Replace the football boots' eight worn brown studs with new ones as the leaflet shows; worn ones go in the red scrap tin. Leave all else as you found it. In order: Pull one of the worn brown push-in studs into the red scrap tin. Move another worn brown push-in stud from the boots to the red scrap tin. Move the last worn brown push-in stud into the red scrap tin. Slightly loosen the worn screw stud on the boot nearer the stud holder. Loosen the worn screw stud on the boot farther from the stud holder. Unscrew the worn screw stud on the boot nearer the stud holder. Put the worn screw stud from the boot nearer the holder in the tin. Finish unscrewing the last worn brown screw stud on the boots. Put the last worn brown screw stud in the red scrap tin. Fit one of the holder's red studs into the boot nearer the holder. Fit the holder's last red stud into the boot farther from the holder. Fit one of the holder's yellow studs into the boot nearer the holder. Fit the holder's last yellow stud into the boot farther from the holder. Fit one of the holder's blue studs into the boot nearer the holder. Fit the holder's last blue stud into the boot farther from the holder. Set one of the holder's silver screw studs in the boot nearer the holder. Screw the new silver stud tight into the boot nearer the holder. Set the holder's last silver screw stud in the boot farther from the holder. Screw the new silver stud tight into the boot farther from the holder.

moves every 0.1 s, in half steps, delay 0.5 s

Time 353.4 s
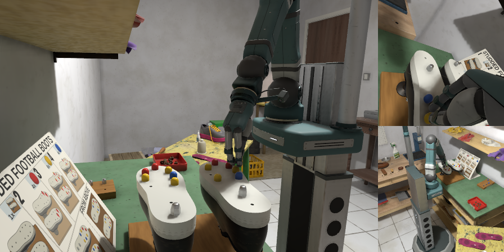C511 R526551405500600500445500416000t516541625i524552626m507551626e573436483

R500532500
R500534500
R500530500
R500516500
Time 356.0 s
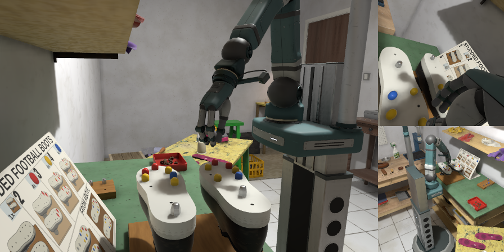C511 R510540412500600500433500425021t515529624i524565625m506565625e573435489

R392534550502520501500
R393536553499520502500
R395536555499520502500
R399538556499518502500
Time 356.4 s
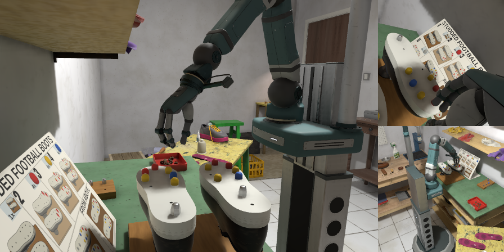C511 R488544419501600500421500438023t516528624i524566625m506566625e562438484

R400540559499518502500
R401542561499518502500
R404544564500516500500
R406544565502516501500
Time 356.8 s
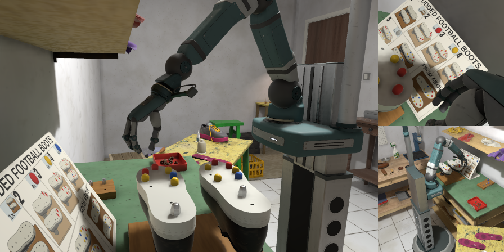C511 R466551428501600500413500450023t516528624i524566625m506566625e549444481

R408546566499516502500
R410546566499516502500
R412548567499514502500
R414548567501514503500
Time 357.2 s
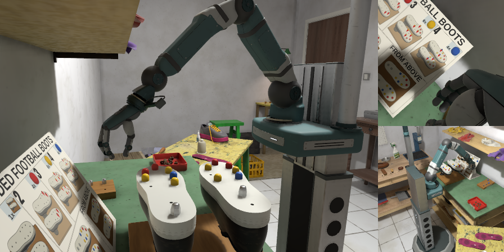C511 R446559440500600500407500462023t516528624i524566625m506566625e535452481

R416550568499512502500
R425546560499512502500
R436540549499510502500
R453530538
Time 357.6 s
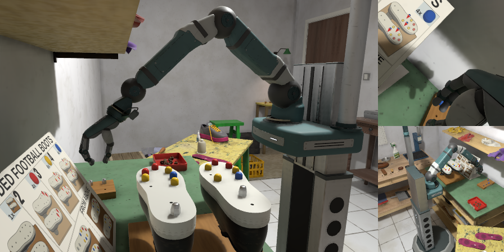C511 R427568453501600500404501473023t516528624i524566625m506566625e522463484

R466522527501504503500
R481512515
hold
R500500500500500500500
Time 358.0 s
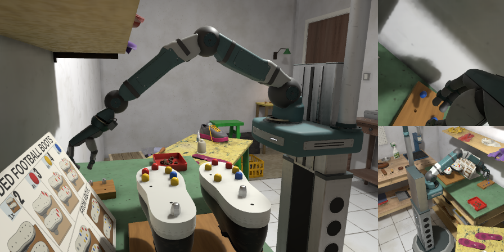C511 R410578466501600500402500482023t516528624i524566625m506566625e511478488

hold
hold
R499518502
R500536500
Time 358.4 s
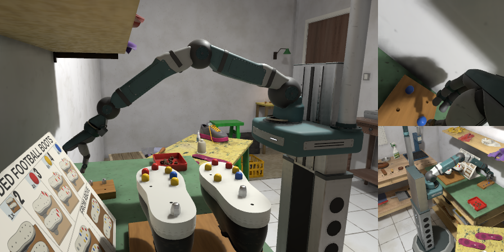C511 R403583472500600500401500486023t516528624i524566625m506566625e506486490

R500546500
R498542499
R500536500
R500528500
R500516500
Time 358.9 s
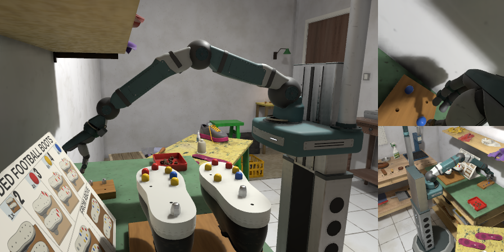C511 R403584472500600500401500486023t516528624i524566625m506566625e506487490

hold
hold
Rt499504500i500495500m500496500
hold
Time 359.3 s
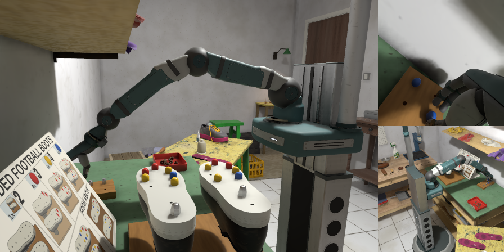C511 R403593472500600500401500486023t516528624i524566625m506566625e504493490

Ri500495500m500496500
Rt500503500i500495500m500496500
Rt500503500i500495500m500496500
Ri500494500m500496501
